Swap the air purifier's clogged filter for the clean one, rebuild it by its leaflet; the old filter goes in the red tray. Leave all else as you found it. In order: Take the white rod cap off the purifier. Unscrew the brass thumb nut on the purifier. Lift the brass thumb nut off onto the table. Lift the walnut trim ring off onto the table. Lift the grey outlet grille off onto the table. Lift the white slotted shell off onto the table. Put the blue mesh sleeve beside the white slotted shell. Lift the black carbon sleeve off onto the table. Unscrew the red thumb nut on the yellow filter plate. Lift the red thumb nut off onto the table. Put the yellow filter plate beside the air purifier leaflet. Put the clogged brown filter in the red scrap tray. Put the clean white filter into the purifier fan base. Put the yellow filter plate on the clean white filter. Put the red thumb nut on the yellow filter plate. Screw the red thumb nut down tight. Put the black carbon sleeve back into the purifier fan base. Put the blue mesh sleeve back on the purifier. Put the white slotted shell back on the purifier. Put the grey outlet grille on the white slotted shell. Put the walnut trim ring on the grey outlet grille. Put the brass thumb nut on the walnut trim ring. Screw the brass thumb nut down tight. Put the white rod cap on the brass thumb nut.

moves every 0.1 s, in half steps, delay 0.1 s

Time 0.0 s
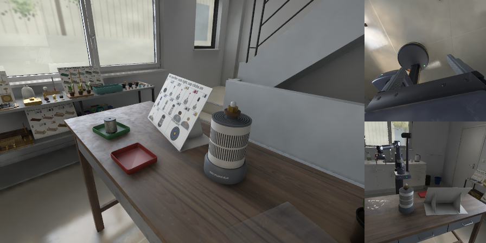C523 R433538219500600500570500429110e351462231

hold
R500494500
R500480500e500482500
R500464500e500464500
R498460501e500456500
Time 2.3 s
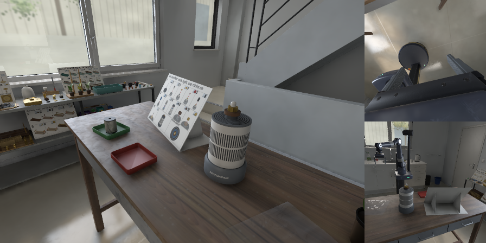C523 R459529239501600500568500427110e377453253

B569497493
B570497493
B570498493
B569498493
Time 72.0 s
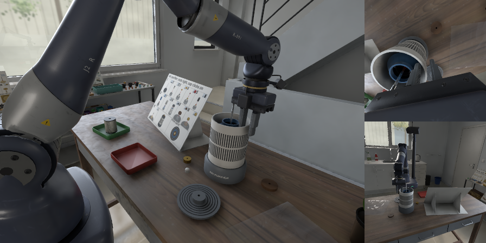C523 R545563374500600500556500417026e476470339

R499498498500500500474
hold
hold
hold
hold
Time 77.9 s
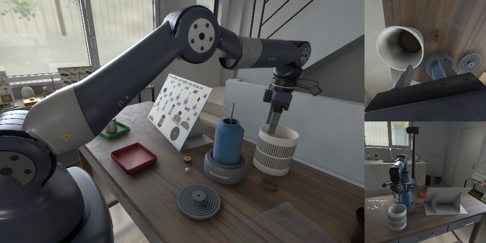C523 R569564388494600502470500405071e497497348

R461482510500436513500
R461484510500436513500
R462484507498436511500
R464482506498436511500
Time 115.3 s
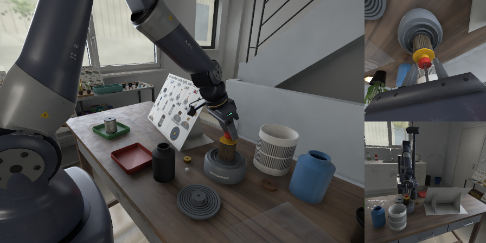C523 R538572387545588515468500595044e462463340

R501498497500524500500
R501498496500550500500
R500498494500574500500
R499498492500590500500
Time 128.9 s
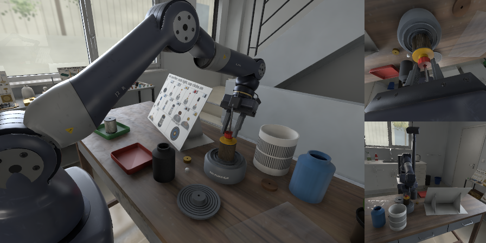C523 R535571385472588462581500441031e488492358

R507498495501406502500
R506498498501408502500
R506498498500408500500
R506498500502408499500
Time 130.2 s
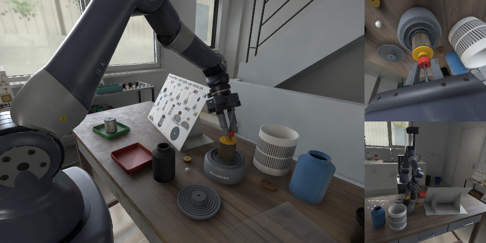C523 R538570385526588461583500555031e470475357

R499476498
R499464498
R499454498
R499438496
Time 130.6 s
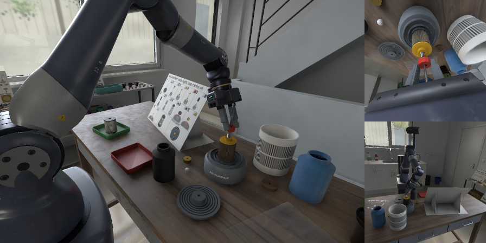C523 R538564385526588461583500555031e469473355

R499424496
R499420498
R499422498
R499432496
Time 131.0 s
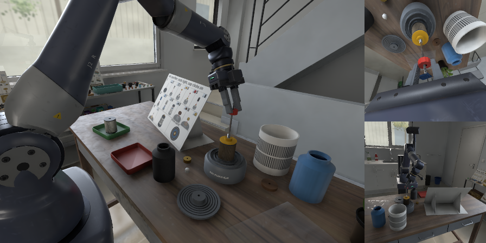C523 R538548385526588461583500555031e466470352

R498446494
R502464482500506500500
R506480464500516500500
R510506445500534500500
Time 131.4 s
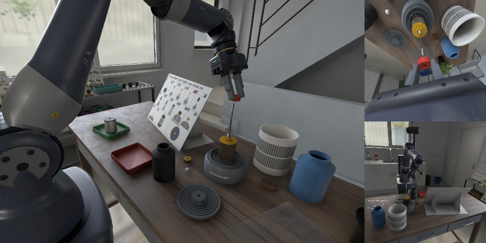C523 R538538383525588460585500552031e464467349

R510528433500550500500
R509544429500560500500
R508550432500564500500
R508556438500564500500
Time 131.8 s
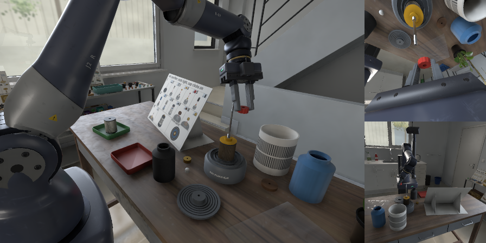C523 R540545369508588454599500516031e469469347

R507560442500564500500
R505566449500564500500
R502570457500562500500
R502576463499562498500
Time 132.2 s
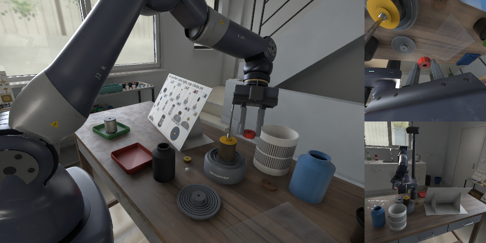C523 R542561356482588456593500462031e483478344

R502576470499562498500
R502578476500564500500
R503580484502564499500
R502582493502564499500
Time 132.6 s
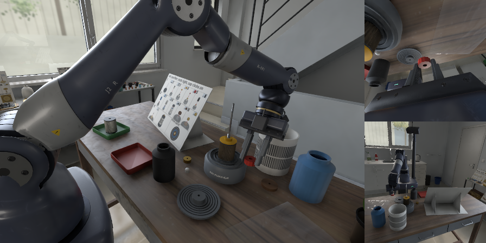C523 R543576351466588467569500428031e491485342

R500584500500564500500
R499584503499562498500
R498580505501558497500
R499572503502542499500
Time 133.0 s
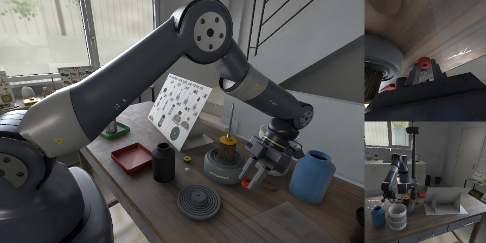C523 R543595352455588486528499404031e501495338

R498562501500522500500
R498544501499508498500
R498526501
hold
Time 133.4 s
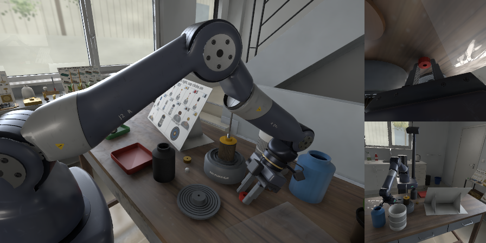C523 R543607352453588494512499401031e506503337

R499502498
hold
hold
R497500499500500500518
hold
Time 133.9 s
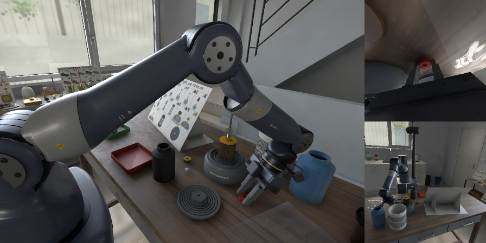C523 R543608352453588494513500401032e506504337

hold
hold
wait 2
R499476498
R496450499500498500494
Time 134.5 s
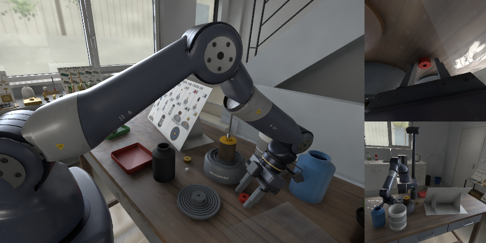C523 R543608352453588494513500401049e506503337

R482430496500482500500
R465424496500462500500
R447424495500446500500
R435434495500440500500
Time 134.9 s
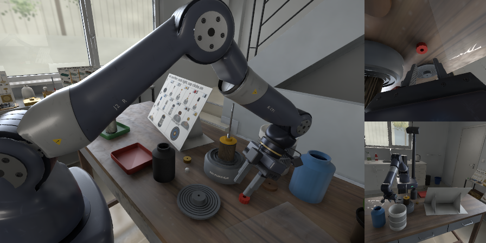C523 R538593352456588485532500405043e496489338

R430440499500438500500
R427444504501436502500
R430448518499436503500
R435454531498438501500
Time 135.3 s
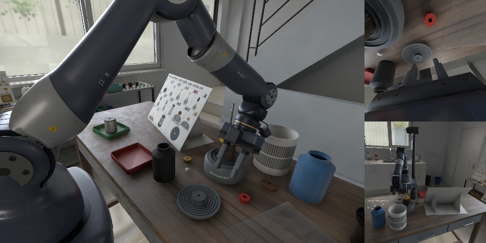C523 R525582352466589469567500426043e484477341

R440458547500436500500
R448464558500438500500
R461470569500440500500
R477474578501440502500
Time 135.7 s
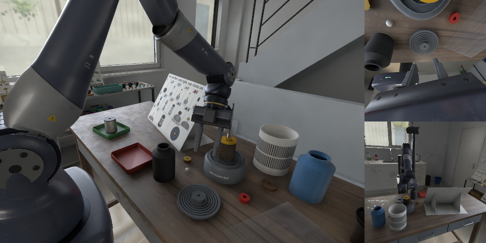C523 R512573362484588456594499466043e468468346

R502474578501440502500
R527474577500440500500
R551476573500438500500
R566478566500438500500
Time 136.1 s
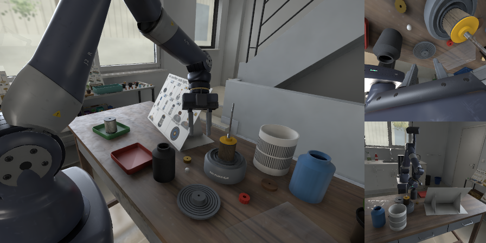C523 R512567379505588453599500511043e462468353

R571482558500442500500
R567484551500450500500
R549488536500470500500
R531492523502488499500
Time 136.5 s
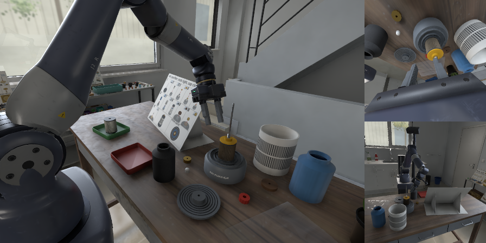C523 R526563393524588459586501552043e464472358

R516494509
R504498501
hold
hold
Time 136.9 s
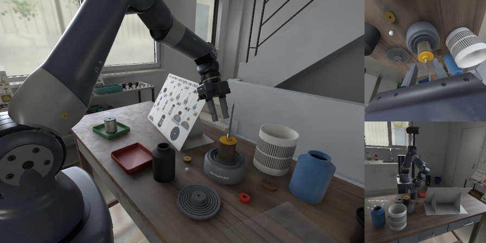C523 R530562396526588461583500556043e465474360

R499498498
hold
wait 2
R506512487
R515526476
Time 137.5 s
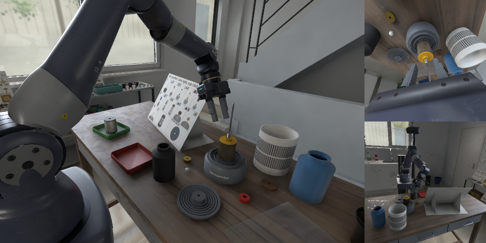C523 R530562396526588461583500556043e465474360

R520534467
R522536465
R520534467
R517530471
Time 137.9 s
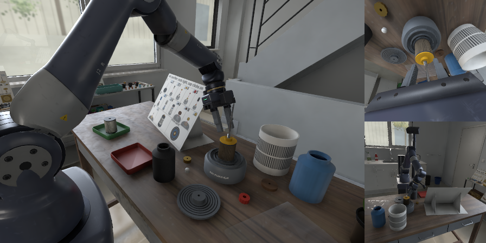C523 R535570390526588461583500556043e469475359

R512522479
R505514485
R501506491
hold
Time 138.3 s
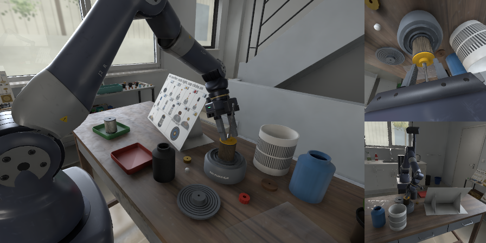C523 R537575386526588461583500556043e471476358

hold
R500498500500500500460
R500498500500500500460
R499498498500500500461
hold
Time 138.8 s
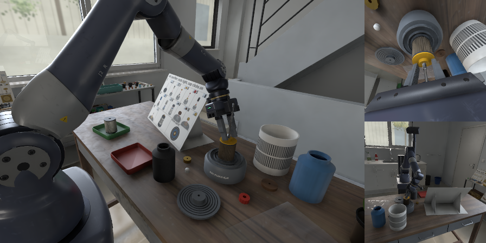C523 R537575386526588461583500556030e471477358

hold
hold
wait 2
R499488498
R499472498
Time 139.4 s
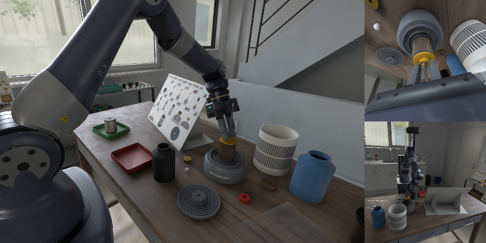C523 R537574386526588461583500556024e471476358

R499454498
R499438498
R499424498
R499414498
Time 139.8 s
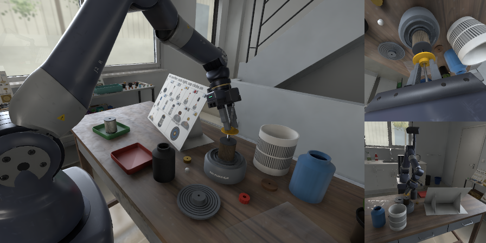C523 R537563386526588461583500556024e469473355

R499408496
R499412496
R499424498
R496438499
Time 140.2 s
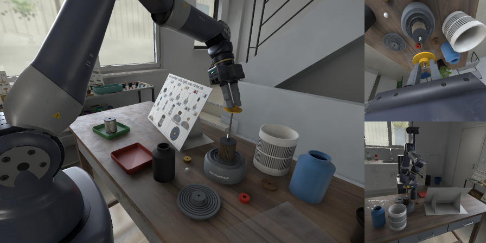C523 R538544386526588461583500556024e465469351

R477458502
R455478505500498500500
R431502509500492500500
R413518512500486500500
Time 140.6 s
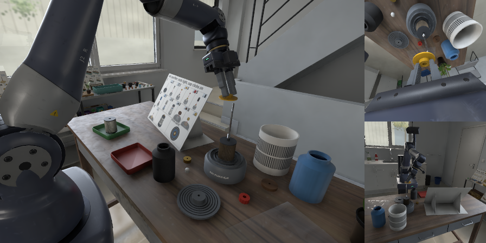C523 R531537387527588462582500558024e460465349

R403526513500482500500
R403530515500482500500
R406534516501484502500
R409538517501484502500
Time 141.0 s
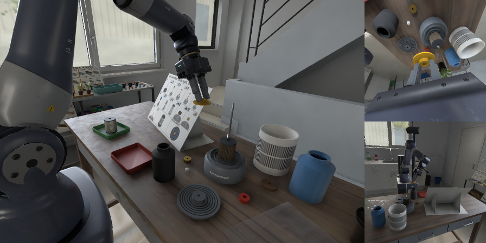C523 R510543391532588465574500568024e449460345

R412544520501482502500
R416550525500482500500
R425558528500482500500
R435566533501484502500
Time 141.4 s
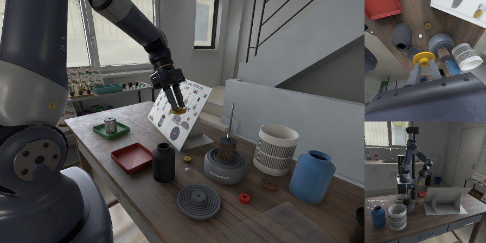C523 R491554396537588469564500577024e442459346

R448574539501484502500
R460580544503482501500
R474584547503482501500
R483586548501482502500
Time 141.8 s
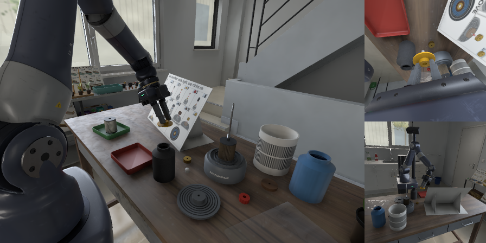C523 R481570405540588475554500584024e439463356

R486588551500482500500
R485584554502482499500
R483582555503482501500
R483582553503484501500
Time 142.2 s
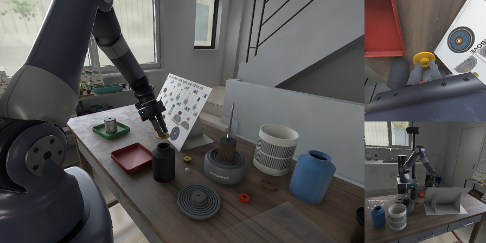C523 R477590417543588480542500591024e440473371

R489572536502490499500
R493562517500494500500
R499542504
R500526500
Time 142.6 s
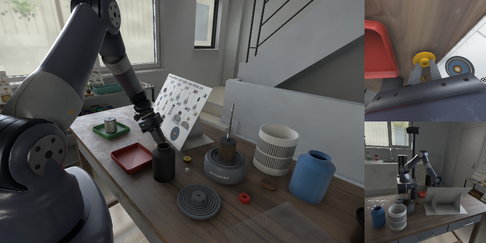C523 R475605424544588483536501593024e440484382

R501510497
hold
hold
R499500498500500500518
R499498498
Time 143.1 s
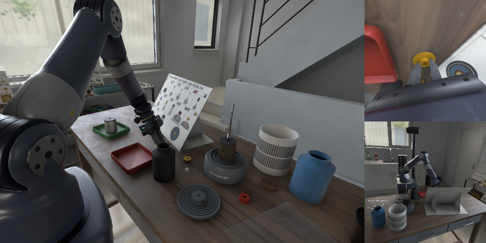C523 R475607424544588483536500593024e440487384

hold
hold
hold
hold
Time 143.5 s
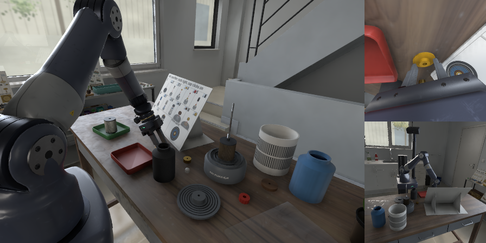C523 R475607424544588483536500593042e440487384

hold
R501498497
R502498495
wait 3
R501476496502500499532
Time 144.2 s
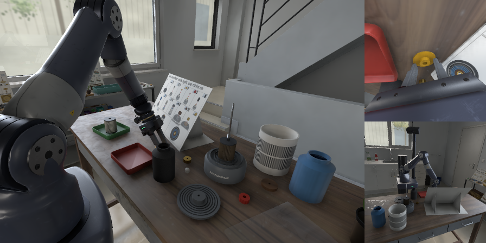C523 R475607423544588483536500593042e440486384

R502450489502502499500
R508432468500508500500
R515424446498514501500
R519420434500518500500
